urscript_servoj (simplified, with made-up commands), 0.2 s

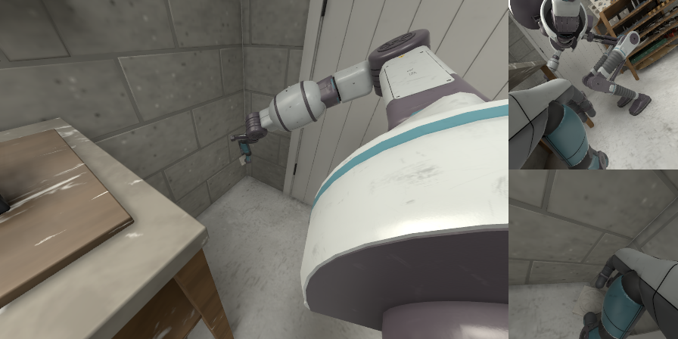R joints 76 102 -59 105 49 -45 83, 625 -764 444, 0 0 -100, 64 -77 0, 31, tips 24 22 136, 24 92 136, 9 55 79. L joints 77 108 -70 95 153 -91 -139, 378 624 495, -10 -36 -93, 26 89 -37, 70, tips 21 -13 153, 30 -104 155, 6 -104 155. Torso joints 19. Base. Head -68 38. Camera 298 -80 959, 30 -73 -62, -93 -37 0
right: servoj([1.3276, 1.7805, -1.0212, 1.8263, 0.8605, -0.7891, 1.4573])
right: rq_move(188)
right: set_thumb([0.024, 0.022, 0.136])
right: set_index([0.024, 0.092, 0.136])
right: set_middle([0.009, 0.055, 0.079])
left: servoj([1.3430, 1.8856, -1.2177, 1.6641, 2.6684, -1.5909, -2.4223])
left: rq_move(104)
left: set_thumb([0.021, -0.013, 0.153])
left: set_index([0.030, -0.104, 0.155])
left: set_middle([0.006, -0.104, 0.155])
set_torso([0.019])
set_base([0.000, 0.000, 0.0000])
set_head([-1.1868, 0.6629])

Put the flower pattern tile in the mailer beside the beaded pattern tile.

right: servoj([1.3349, 1.8440, -0.9668, 1.8540, 0.9735, -0.7971, 1.3561])
right: rq_move(220)
right: set_thumb([0.024, 0.030, 0.134])
right: set_index([0.025, 0.085, 0.134])
right: set_middle([0.009, 0.055, 0.080])
set_base([0.000, 0.000, 0.0002])
set_head([-1.1850, 0.6630])
